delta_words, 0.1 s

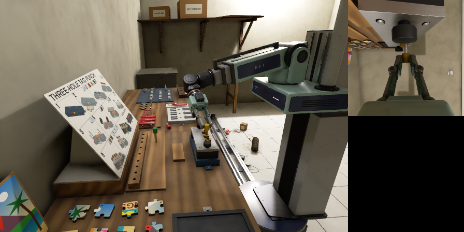R 113 324 710, 19 50 -84, 97 0 22, 19. Base. Camera 443, -1 37 93, 100 3 0

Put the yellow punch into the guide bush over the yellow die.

R down 16 tipaway 0 close 9 B500500500
